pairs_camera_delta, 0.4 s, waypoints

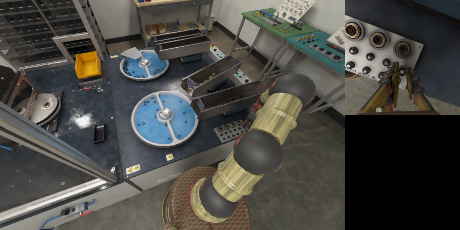R 551 74 1018, 0 59 81, 74 -55 40, 13. Base. Camera 900, 0 -58 -81

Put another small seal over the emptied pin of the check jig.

position x=-1 y=+2 z=+2 rotation rx=+0.3 ry=+0.4 rz=-0.2 grip=-1 | base forward=+0 left=+0 turn_left=+0.0
